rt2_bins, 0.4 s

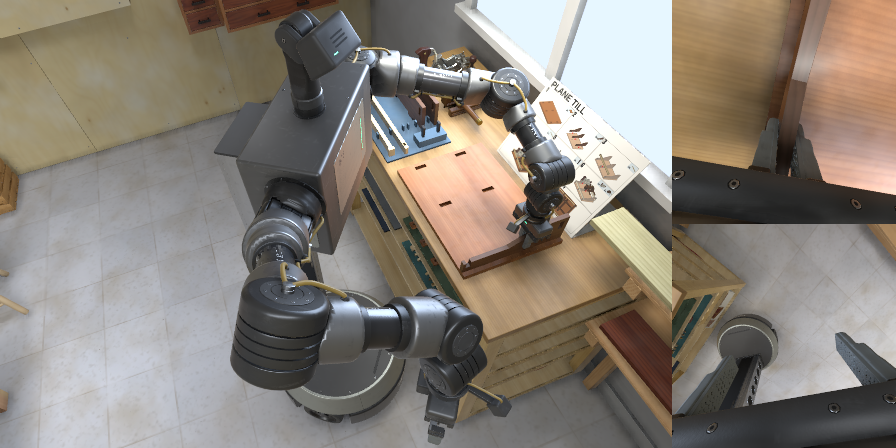R 419 -438 340, 0 0 -100, 0 -100 0, 110. L 580 177 57, 0 0 -100, -60 80 0, 14. Base. Camera 393 -713 1216, -25 56 -79, 95 30 -9

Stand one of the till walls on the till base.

0 128 128 128 128 128 128 0 128 128 127 128 128 128 170 128 128 128
